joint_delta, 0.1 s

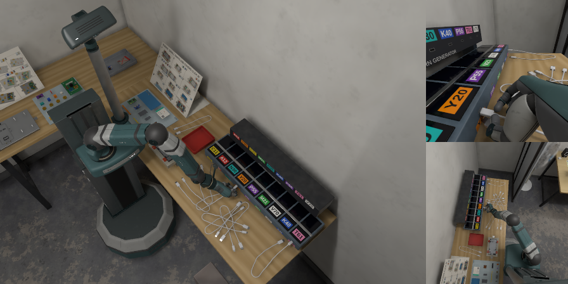R joints -39 64 95 -32 60, 554 448 26, 2 69 -72, 100 -8 -5, 1, tips 16 34 107, 19 55 108, 7 45 63. Torso joints 711. Base. Camera 1183 -138 1703, -46 34 -82, 63 78 -3

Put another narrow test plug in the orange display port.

R494505488502499499t503517489i504482487m500500500 B500500500
